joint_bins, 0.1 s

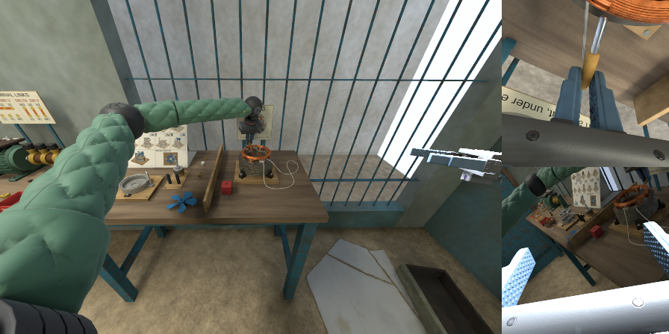R joints 27 39 7 126 -66 71 -9, 603 -254 302, 20 98 -7, 93 -21 -29, 110. L joints 100 40 -100 82 -97 85 -102, 949 307 111, 21 16 -96, -59 81 0, 10. Torso joints 511. Camera 137 37 492, 80 26 -54, 31 -95 1

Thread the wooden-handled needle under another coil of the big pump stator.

128 128 128 128 128 128 128 255 128 128 128 128 128 128 129 0 128
